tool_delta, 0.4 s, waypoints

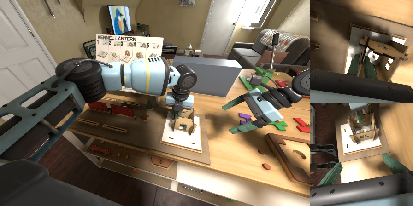R 291 312 260, -55 82 14, 25 0 97, 110. L 103 386 336, 0 100 0, 97 0 -25, 16. Base. Head 15 42. Camera 1269, 0 67 74, 100 0 0

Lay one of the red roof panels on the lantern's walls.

R500500500 L500500489500500500499 B500500500
